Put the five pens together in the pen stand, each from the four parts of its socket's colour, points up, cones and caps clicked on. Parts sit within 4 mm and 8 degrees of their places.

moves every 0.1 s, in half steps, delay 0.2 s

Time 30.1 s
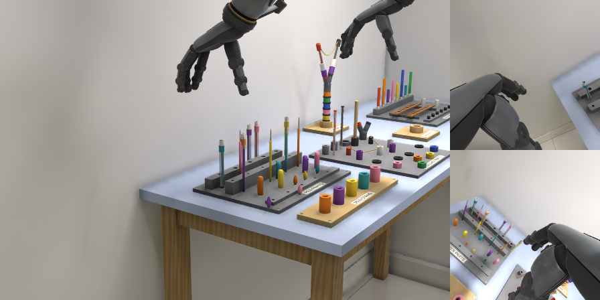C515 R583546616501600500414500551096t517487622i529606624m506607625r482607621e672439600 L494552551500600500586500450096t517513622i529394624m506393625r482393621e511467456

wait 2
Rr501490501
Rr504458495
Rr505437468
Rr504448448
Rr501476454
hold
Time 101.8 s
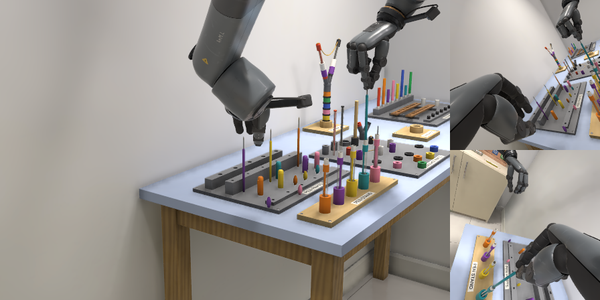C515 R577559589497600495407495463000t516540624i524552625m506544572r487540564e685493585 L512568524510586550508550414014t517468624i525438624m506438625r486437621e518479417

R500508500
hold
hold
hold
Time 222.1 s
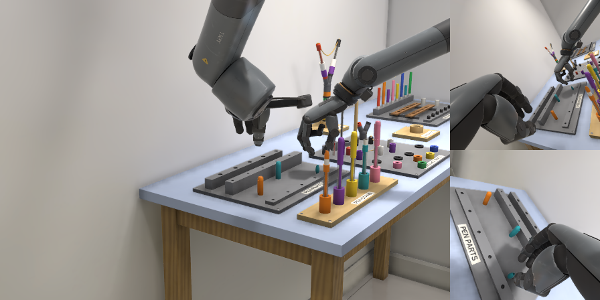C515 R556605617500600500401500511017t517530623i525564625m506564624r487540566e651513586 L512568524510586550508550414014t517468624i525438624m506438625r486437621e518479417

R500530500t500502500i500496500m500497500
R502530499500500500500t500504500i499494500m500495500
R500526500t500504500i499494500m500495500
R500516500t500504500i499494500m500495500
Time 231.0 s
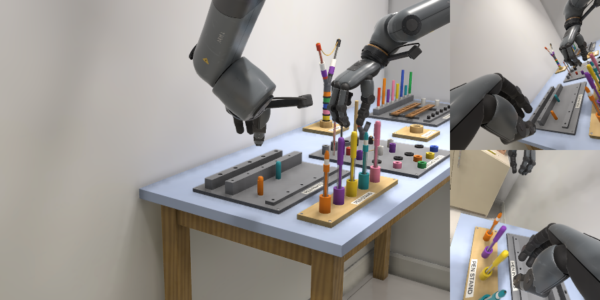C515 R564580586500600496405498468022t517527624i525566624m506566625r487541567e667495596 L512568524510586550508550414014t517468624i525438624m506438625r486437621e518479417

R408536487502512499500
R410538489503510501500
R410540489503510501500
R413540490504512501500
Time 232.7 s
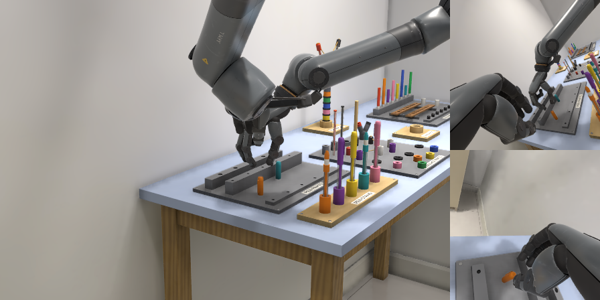C515 R518601581500600500401500487023t517527624i525566624m506566625r487541567e623518578 L512568524510586550508550414014t517468624i525438624m506438625r486437621e518479417

R502532499t500503500m500498500
R500532500t500506500i500496500m500495500
R499532498t500506500m500495500
R500520500t500506500i500496500m500495500
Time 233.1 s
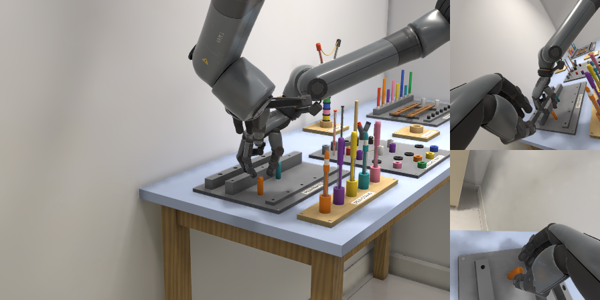C515 R518608581501600500401500487019t517530624i525565624m506565625r487541567e620519575 L512568524510586550508550414014t517468624i525438624m506438625r486437621e518479417

Rt500505500i500496500m500495500
R500500500t500505500i500496500m500495500
Ri500496501m500494500
Rt500500499i500496500m500500499
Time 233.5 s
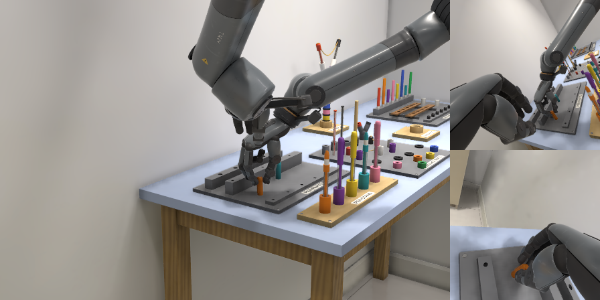C515 R518611581500600500401500487008t517535624i525560624m506559625r487541567e619519574 L512568523510586550508550414014t517468624i525438624m506438625r486437621e518479417

Rt501505498i500499499m500498498r500500499
Ri500501499r500500498
Rr500500497
Rm500498500
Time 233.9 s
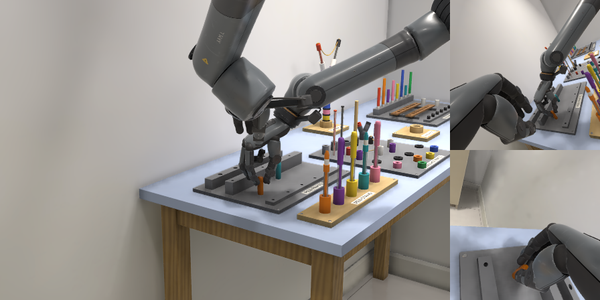C515 R518611581500600500401500487007t517536624i525560624m506558624r487541566e619519574 L512568523510586550508550414014t517468624i525438624m506438625r486437621e518479417

hold
Rt499503499i500498499r500500499
R505484496500498500500
R510466493498496501500
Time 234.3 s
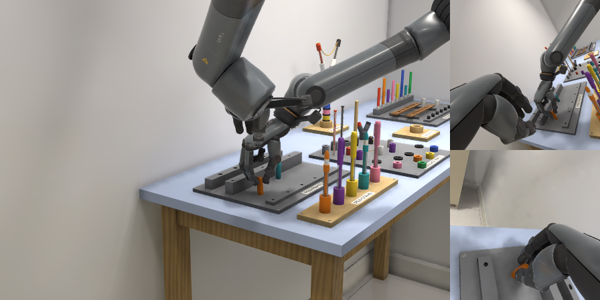C515 R518611581500600500401500487007t517536623i525560624m506559625r487541563e619519574 L512568523510586550508550414014t517468624i525438624m506438625r486437621e518479417

R525450479496492501500
R540438466496488501500
R551434456496484501500
R558432452494482502500
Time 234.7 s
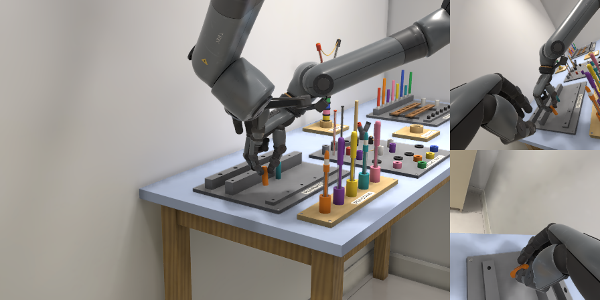C515 R525599575499600498402499480007t516536623i525560624m506559625r487541563e629519579 L512568524510586550508550414014t517468624i525438624m506438625r486437621e518479417

R560432450494482502500
R559434448494482502500
R559436448494482502500
R560440450494482500500
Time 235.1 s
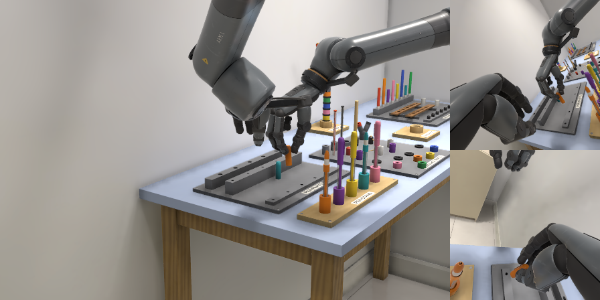C515 R536586565498600495405496469007t516536623i525560624m506559625r487541563e644515585 L512568524510586550508550414014t517468624i525438624m506438625r486437621e518479417

R554448453496484499500
R546460460496486501500
R535478470496488501500
R523496480497492499500
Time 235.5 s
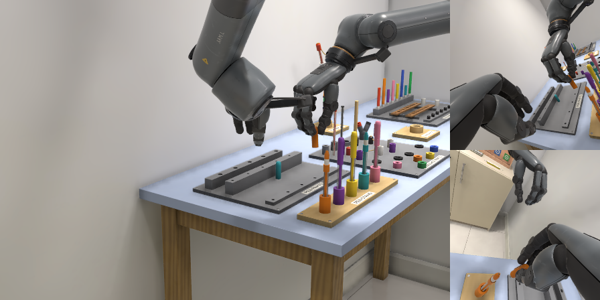C515 R547574555497600492409494458007t516536623i525560624m506559625r487541563e655510589 L512568523510586550508550414014t517468624i525438624m506438625r486437621e518479417

R511504488497496499500
R503502495
hold
hold
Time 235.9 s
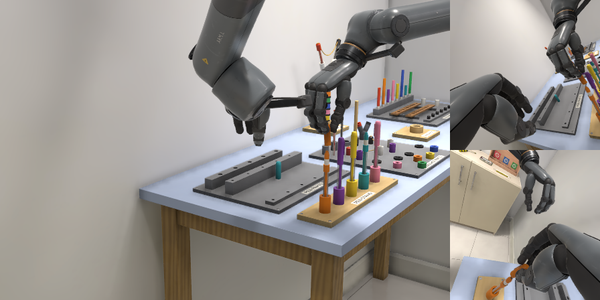C515 R550574552498599490411494455007t516536623i525560624m506559625r487541563e657509589 L512568524510586550508550414014t517468624i525438624m506438625r486437621e518479417

R504502501509500508500
R506506498515500514500
R505508496511500509500
R501510497t501504499i500499500m500497498
R500516500
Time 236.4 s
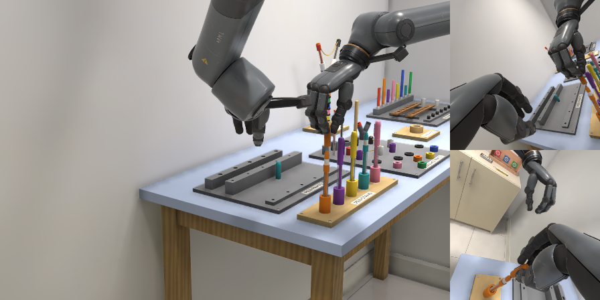C515 R551575552492600497412492454007t516536623i525560624m506559625r487541563e660511586 L512568523510586550508550414014t517468624i525438624m506438625r486437621e518479417

R499522503
R500524500
R500522500
R502520499
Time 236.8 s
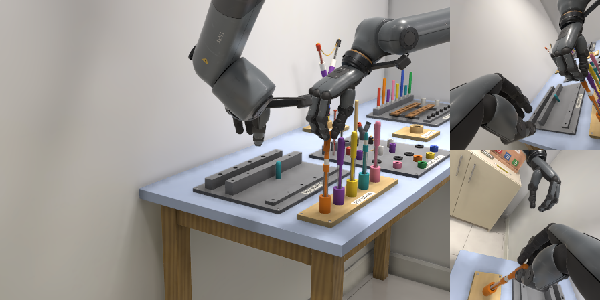C515 R551578552492600498412492454007t517536624i525560624m506558624r487541563e659512585 L512568524510586550508550414014t517468624i525438624m506438625r486437621e518479417

R500516500
R500514500
R500512500
R500508500
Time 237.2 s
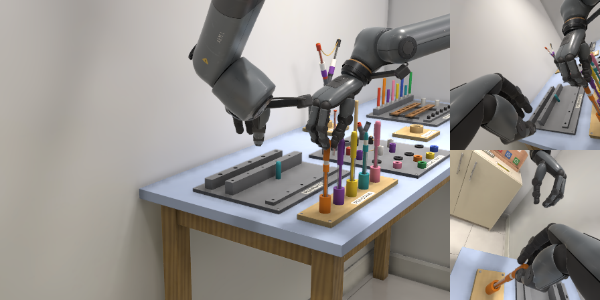C515 R551583552492600498412492454007t517536624i525560624m506558624r487541563e659513584 L512568523510586550508550414014t517468624i525438624m506438625r486437621e518479417

R500504500
hold
hold
R503502501t501512497i500495499m500494498
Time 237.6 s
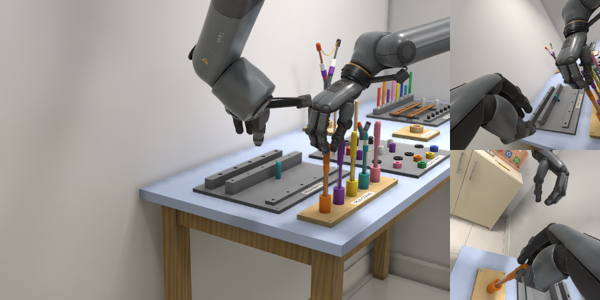C515 R551584552492600498412492454006t517536623i525560624m506558624r487541563e658513584 L512568523510586550508550414014t517468624i525438624m506438625r486437621e518479417

R503504501t502523491i499489496m500488495r500500499
R503508501t504534483i499483493m500482491r500500497
R503512501t504533483i499483493m500481490
R504516501500500500500t503531484i499485494m500480489r500500497
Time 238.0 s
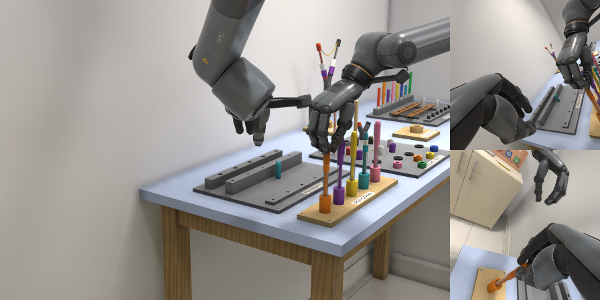C515 R551584552492600498412492454001t518540623i524557623m506558625r487541562e659513584 L512568523510586550508550414014t517468624i525438624m506438625r486437621e518479417

R506522500r500501497
R507526502
R508530504r500501498
Rt504532483i499486494m500482491r500501499
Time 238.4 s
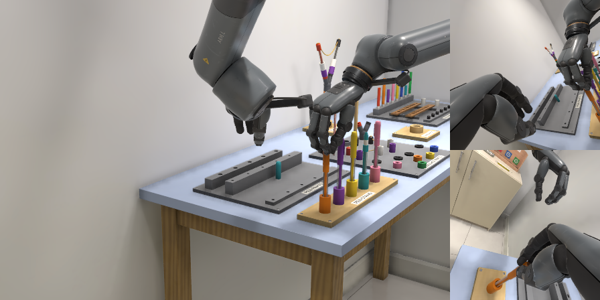C515 R551585552490599498412490454000t518541622i524557623m506558624r487541558e659513584 L513568523510586550508550414014t517468624i525438624m506438625r486437621e518479417

hold
hold
hold
R504516501t503528485i499487494m500483491r500501499
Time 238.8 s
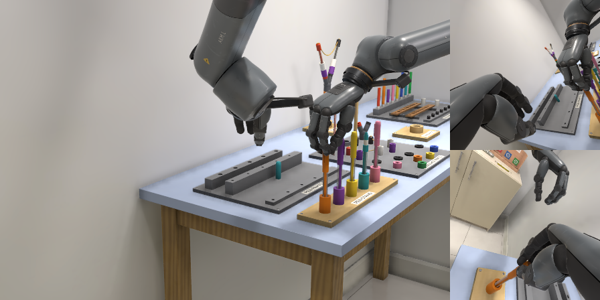C515 R551585552489599498412489454000t518542622i524557624m506559625r486542557e659513584 L513568523510586550508550414014t517468624i525438624m506438625r486437621e518479417

R502502499t502522490i499490496m500486493
R498492501t502518492i499492497m500488494
R498488501t501515494i500494498m500489495
R499488498t501513495i500495498m500490496
Rt500512496i500496499m500491497
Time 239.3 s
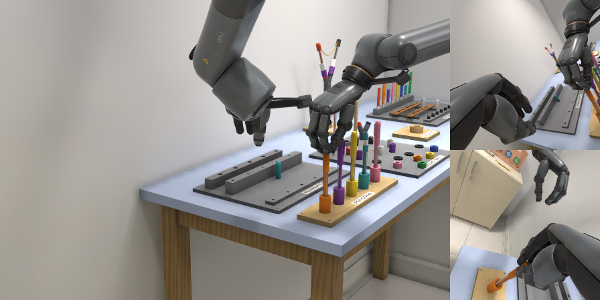C515 R551584552491600498412491454001t518541622i524557624m506559625r486543556e659513584 L512568524510586550508550414014t517468624i525438624m506438625r486437621e518479417

Rt500511496m500492497
Rt500510497i500497499
Rm500492497
Rt500507497i500498499m500494497
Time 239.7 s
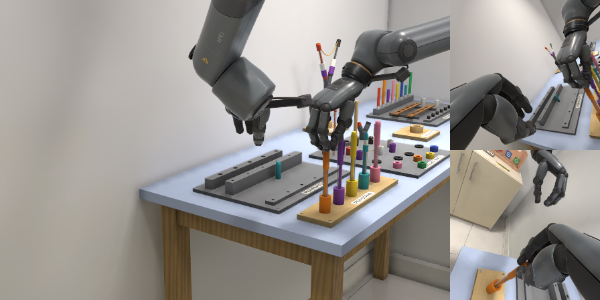C515 R551583552492600498412492454002t518540623i524558624m506559625r486543556e659513584 L512568523510586550508550414014t517468624i525438624m506438625r486437621e518479417

R500506500t500503499i500499500m500498499
R500510500t500499500i500501500m500501500
R500510500t500499500m500501500
Rt500498500i500502500m500502500
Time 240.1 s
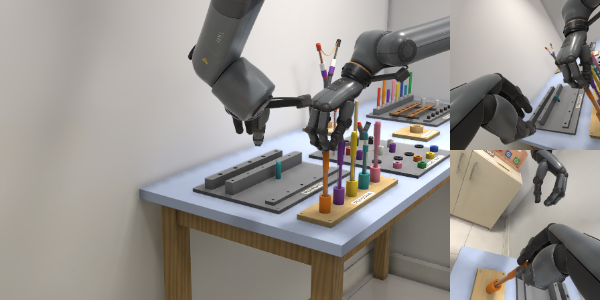C515 R551584552492600498412492454003t518540623i525558624m506560625r486543556e659513584 L512568524510586550508550414014t517468624i525438624m506438625r486437621e518479417

Rt500498500i500503500m500502500
R500500500t500492500i501507501m500505500r500499502
Rt499490500i501511500m500507499r500498505
Ri501511500m500506499r500497506
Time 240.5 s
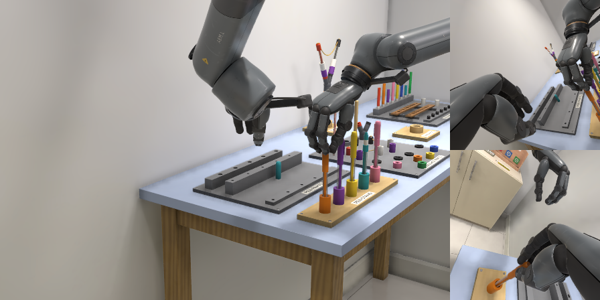C515 R551585552492600498412491454008t518537623i525560624m506563625r486543556e658513584 L512568523510586550508550414014t517468624i525438624m506438625r486437621e518479417

Ri501510500m500504499r500498507
Ri500501501m500499500r500499505
Rt500499501i500496501r500500504
Ri499494500
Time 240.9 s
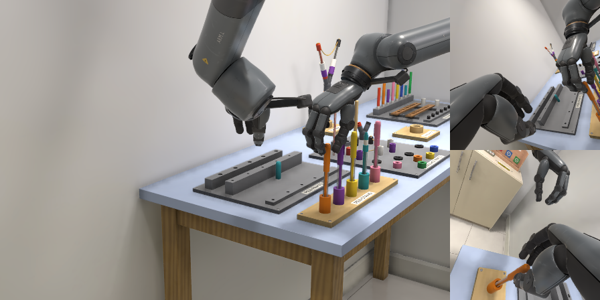C515 R551585552492600498412492454026t517528623i526572624m506569624r487540564e658513584 L512568524510586550508550414014t517468624i525438624m506438625r486437621e518479417

R500486500t500499500m500499500
R500468500
R498464507500502500500
R495472516500504500500
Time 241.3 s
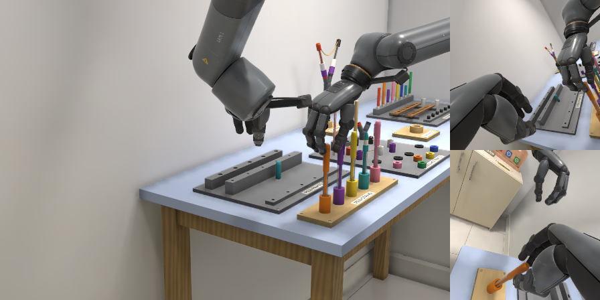C515 R551582552492600498412491454023t517527624i525567624m506567624r487540566e659512585 L512568524510586550508550414014t517468624i525438624m506438625r486437621e518479417

R486482536499508498500
R478488557499512496500
R472492576501516496500
R467496588501520496500
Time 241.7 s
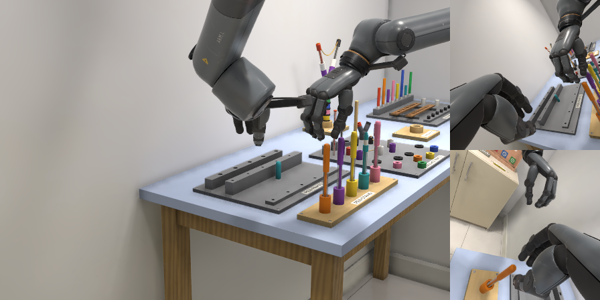C515 R549577558492600498410492458023t517527623i525566624m506567624r487540566e658510588 L512568523510586550508550414014t517468624i525438624m506438625r486437621e518479417

R466496592499520498500
R466496592499520498500
R466500591501522496500
R464506591501522496500
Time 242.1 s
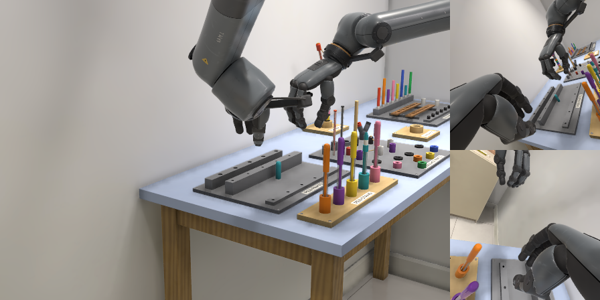C515 R542576577495600499404494471023t517527623i525566624m506567624r487540566e652508592 L512568524510586550508550414014t517468624i525438624m506438625r486437621e518479417

R467520588501520497500
R470536583501518497500
R474554571501518497500
R480566557501516497500
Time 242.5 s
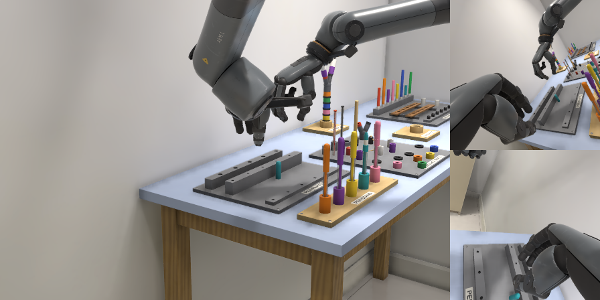C515 R535579597498600499401498487023t517527623i525566624m506567624r487540566e643508593 L512568523510586550508550414014t517468624i525438624m506438625r486437621e518479417

R488570535501512497500
R493564519501510497500
R498550507502508499500
R501536502
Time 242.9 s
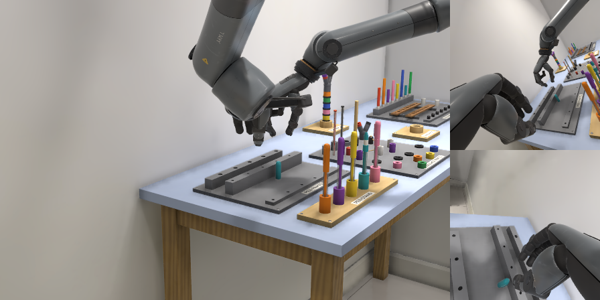C515 R531593608500600499400500498023t517527623i525566624m506567624r487540566e634511589 L512568524510586550508550414014t517468624i525438624m506438625r486437621e518479417

R502522499
hold
hold
R500512500500502500500
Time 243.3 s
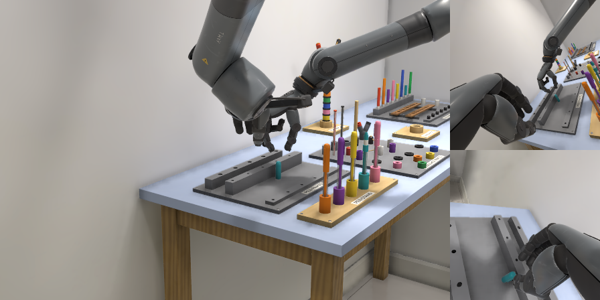C515 R531600608500600500400500500023t517527623i525566624m506567624r487540566e631513587 L512568523510586550508550414014t517468624i525438624m506438625r486437621e518479417

R500524500
R499528498
R498528501t500502500i500498500m500498500
R498526501t500504500i500496500m500495500
